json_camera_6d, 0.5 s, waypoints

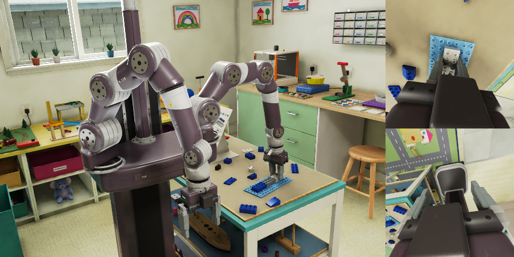R 23 278 980, 5 95 31, -85 20 -49, 94. L 379 212 1546, 13 92 37, 66 19 -72, 30. Base. Camera 731, -5 -95 -31
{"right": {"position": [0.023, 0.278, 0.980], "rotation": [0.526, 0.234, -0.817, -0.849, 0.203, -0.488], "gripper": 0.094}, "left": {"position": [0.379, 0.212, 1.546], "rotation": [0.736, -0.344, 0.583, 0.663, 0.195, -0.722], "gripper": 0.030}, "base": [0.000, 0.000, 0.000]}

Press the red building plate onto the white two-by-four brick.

{"right": {"position": [0.023, 0.278, 0.980], "rotation": [0.526, 0.234, -0.818, -0.849, 0.203, -0.488], "gripper": 0.094}, "left": {"position": [0.376, 0.195, 1.538], "rotation": [0.737, -0.337, 0.586, 0.663, 0.195, -0.723], "gripper": 0.043}, "base": [0.000, -0.001, 0.000]}
